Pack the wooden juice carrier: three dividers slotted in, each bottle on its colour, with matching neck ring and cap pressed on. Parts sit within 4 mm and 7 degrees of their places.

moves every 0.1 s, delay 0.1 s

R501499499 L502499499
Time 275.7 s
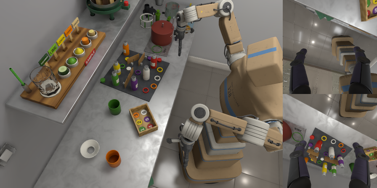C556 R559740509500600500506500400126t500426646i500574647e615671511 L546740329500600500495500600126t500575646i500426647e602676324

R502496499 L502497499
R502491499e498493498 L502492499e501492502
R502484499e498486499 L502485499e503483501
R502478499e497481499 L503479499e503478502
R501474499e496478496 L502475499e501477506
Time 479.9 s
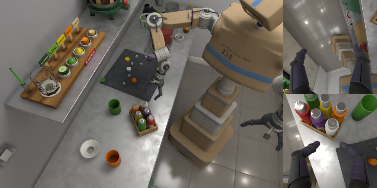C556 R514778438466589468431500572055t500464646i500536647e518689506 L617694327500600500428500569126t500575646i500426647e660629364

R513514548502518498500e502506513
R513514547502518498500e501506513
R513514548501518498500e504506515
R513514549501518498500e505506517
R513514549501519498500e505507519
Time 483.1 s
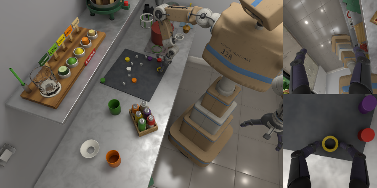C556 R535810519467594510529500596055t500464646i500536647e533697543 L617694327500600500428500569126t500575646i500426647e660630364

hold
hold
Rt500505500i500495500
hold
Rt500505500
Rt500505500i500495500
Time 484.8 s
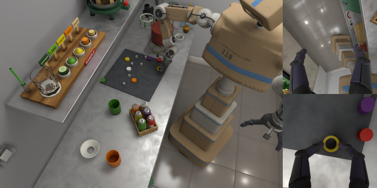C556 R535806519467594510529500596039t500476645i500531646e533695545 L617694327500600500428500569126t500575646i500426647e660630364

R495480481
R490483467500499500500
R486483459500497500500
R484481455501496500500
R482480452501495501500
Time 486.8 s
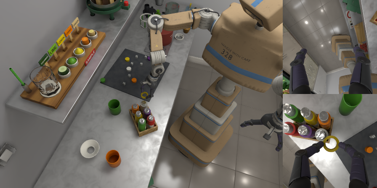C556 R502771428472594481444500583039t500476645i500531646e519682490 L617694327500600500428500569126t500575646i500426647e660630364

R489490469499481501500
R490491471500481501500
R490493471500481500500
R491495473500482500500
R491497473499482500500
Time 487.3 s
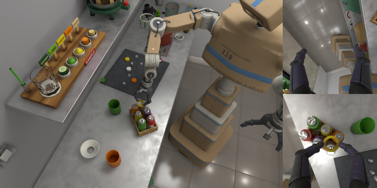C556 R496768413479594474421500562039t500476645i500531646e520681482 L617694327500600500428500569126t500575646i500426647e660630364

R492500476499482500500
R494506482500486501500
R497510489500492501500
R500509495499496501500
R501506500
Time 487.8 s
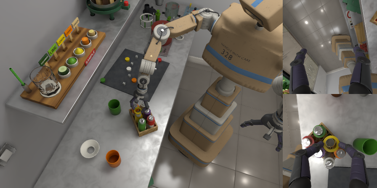C556 R492771402486594469409500541039t500476645i500531646e525683471 L617694326500600500428500569126t500575646i500426647e660629364

hold
hold
hold
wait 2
R502498502
hold
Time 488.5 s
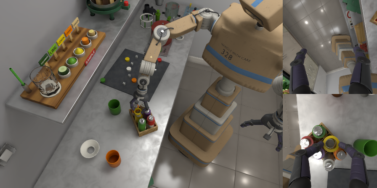C556 R492773402486594468408500540039t500476645i500531646e525685471 L617694327500600500428500569126t500575646i500426647e660629364

hold
hold
R503502502
R505505502
R504508502
R503510501
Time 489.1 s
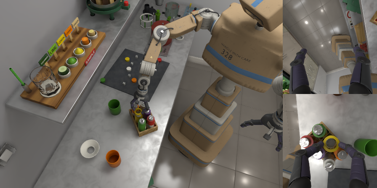C556 R493774403486594468408500540039t500476645i500531646e525685471 L617694327500600500428500569126t500575646i500426647e660629364

R502513501
R501515501e506507490
R502513501
R502508501500500500500
hold
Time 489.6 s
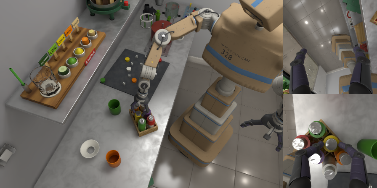C556 R493783403486594469408500540039t500476645i500531646e526689468 L617694327500600500428500569126t500575646i500426647e660630364

R502500501
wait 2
Rt500518493i500471491
Rt500506498i500490498
Rt500499500i500501500
Rt500497500i500503500
Rt500495500i500505500
Rt500489500i500507500
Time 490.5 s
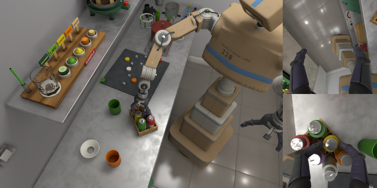C556 R493783403486594469408500540045t500473645i500534646e527690468 L617694327500600500428500569126t500575646i500426647e660630364

Ri500505500
Ri500500501
R502497501t500496501i500501501
R502491501
R501483502t500505501i500495500
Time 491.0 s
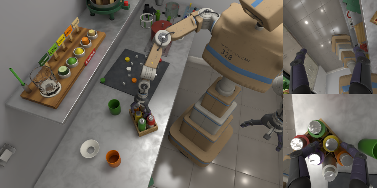C556 R493783403486594469408500540059t500462646i500538647e527690468 L617694327500600500428500569126t500575646i500426647e660630364

R501474508500502500500t500505500
R500468516500504500500t500505500
R499475528501507500500t500503499i500496499
R497485539501511499500t500509498i500488497
R496496547500514499500t500504499i500495499
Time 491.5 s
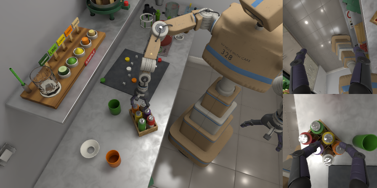C556 R492771409484594470411499546050t500467646i500533647e522681477 L617694327500600500428500569126t500575646i500426647e660629364

R496506551500515500500t500499501i500501501
R496513551500515500500t500496501
R496517551500515500500
R496519549500515500500
R496519548500514500500
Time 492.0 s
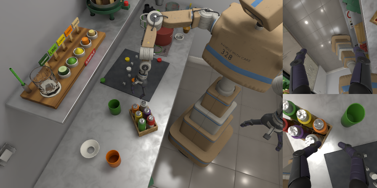C556 R489776439475594475429500570046t500468646i500531647e518683504 L617694327500600500428500569126t500575646i500426647e660630364

R496521549501514500500
R496522548501514500500
R496521547500514500500
R496521547500515500500
R496521548500514500500
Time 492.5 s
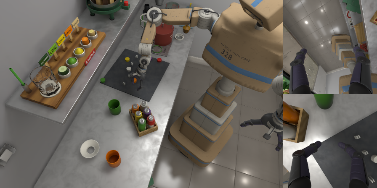C556 R486789465470594483451500587047t500468646i500531647e520688520 L617694327500600500428500569126t500575646i500426647e660630364

R496521547500514500500
R496520545500513501500
R497519542500512501500
R498513530500509500500
R499507519500506500500
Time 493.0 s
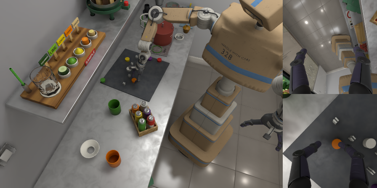C556 R483800488467594490472500596047t500468646i500531647e523692528 L617694327500600500428500569126t500575646i500426647e660630364

R500502509
hold
hold
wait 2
R502498499
R502498498
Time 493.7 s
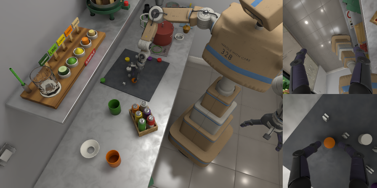C556 R483802493467594492477500597047t500468646i500531647e524692529 L617694327500600500428500569126t500575646i500426647e660630364

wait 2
R501498500
hold
R501502500
R501509501
R501513501
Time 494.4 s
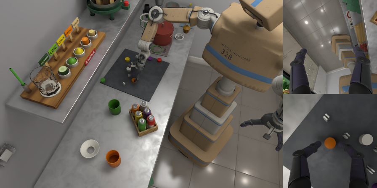C556 R483803492467594492477500597047t500468646i500531647e524693529 L617694327500600500428500569126t500575646i500426647e660630364

R502513500
R502509500e497505489
hold
hold
hold
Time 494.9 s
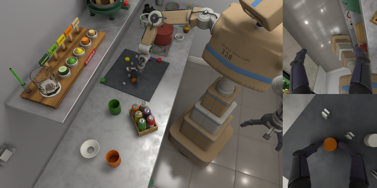C556 R483809492467594492477500597047t500468646i500531647e523696525 L617694327500600500428500569126t500575646i500426647e660630364

Rt500505500i500495500
hold
Rt500505500i500495500
Rt500505500i500495500
Rt500505500i500495500
Rt500504499i500493498
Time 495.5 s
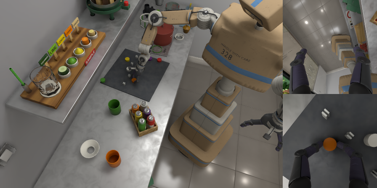C556 R483809492467594492477500597036t500473646i500526647e523696525 L617694327500600500428500569126t500575646i500426647e660630364

Rt500513496i500479493
Rt500521491i500467485
Rt500524490i500464483
R502493500t500525489i500464483
R502488500t500525490
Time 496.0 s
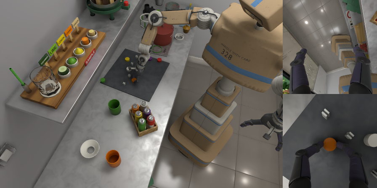C556 R483809492467594492477500597032t500476645i500524646e523695525 L617694327500600500428500569126t500575646i500426647e660630364

R501482499
R502477495
R502477483500498500500
R503480471500495500500
R503479461500493500500
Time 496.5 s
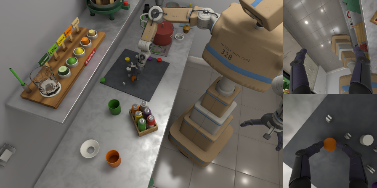C556 R483799487467594491475500597031t500476645i500524646e523691527 L617694327500600500428500569126t500575646i500426647e660630364

R504477454500491500500
R505476453501489500500
R505476454501487500500
R504477455500487500500
R504476454500487500500
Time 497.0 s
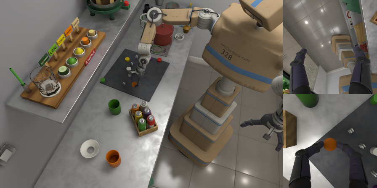C556 R484789465469594486458500591031t500476645i500524646e520688517 L617694327500600500428500569126t500575646i500426647e660630364

R504477454500487500500
R505477454500487500500
R505476453500488500500
R504476454500489500500
R504477456500490500500
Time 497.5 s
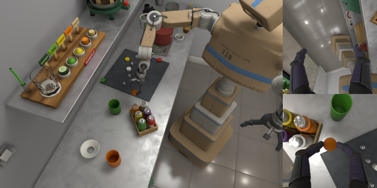C556 R486777439473594479438500578031t500476645i500524646e518683500 L617694327500600500428500569126t500575646i500426647e660630364

R504478458500492500500
R504484468500495500500
R503492480499497501500
R502499492
R501502499
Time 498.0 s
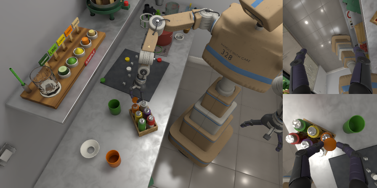C556 R487768420476594476428500569031t500476645i500524646e520680485 L617694326500600500428500569126t500575646i500426647e660630364

R501502501500500500500
hold
hold
hold
R502498501
R502498500
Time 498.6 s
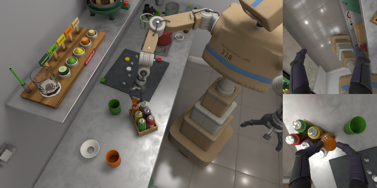C556 R487770420476594475428500569031t500476645i500524646e520681485 L617694327500600500428500569126t500575646i500426647e660630364

R501500494
R501503489
R501507491
R502511495
R502511499
